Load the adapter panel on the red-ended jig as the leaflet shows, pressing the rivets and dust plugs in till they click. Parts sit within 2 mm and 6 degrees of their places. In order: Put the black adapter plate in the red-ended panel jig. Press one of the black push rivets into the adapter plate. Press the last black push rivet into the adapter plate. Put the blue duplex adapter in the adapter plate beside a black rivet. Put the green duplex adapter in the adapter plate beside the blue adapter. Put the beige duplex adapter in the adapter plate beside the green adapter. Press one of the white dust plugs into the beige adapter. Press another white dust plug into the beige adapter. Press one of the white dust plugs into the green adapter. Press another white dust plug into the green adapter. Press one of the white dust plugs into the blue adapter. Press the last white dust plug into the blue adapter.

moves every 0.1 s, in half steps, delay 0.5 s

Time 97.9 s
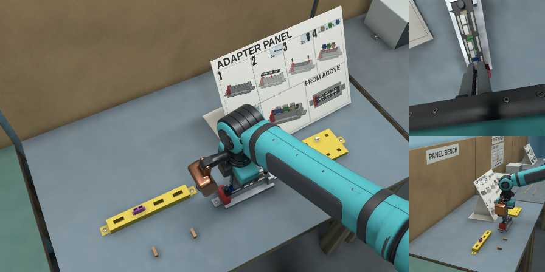C555 R521726370500600500546500411004

R502500498500500500510
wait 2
R502492500
R502482500
R512472508507500505500
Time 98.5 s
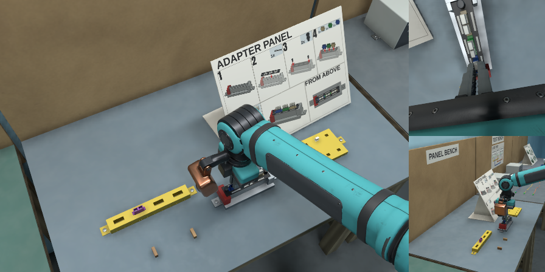C555 R521726370500600500546500411019

R531468525518500511500
R557470544528500517505
R581476563534500518500
R595486574538500517500
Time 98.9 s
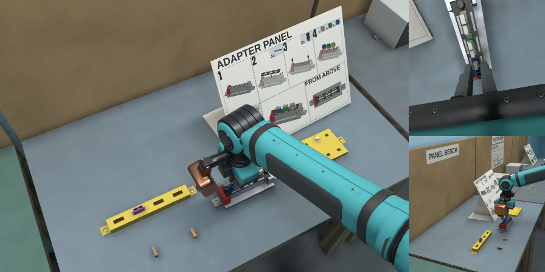C555 R521725370500600500546500411014

R604492581541500513500
R606498580538502509500
R610502578533502502500
R609508576520502496500
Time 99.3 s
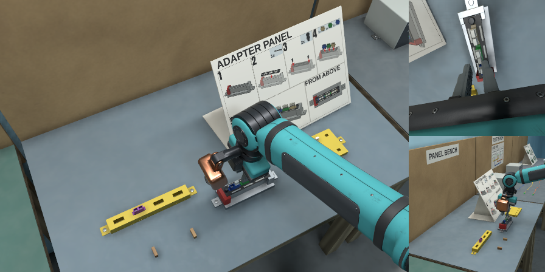C555 R528721376492599512545515412019

R611512571508502490500
R610518567494502487500
R611524563479502484500
R606532558468502483500
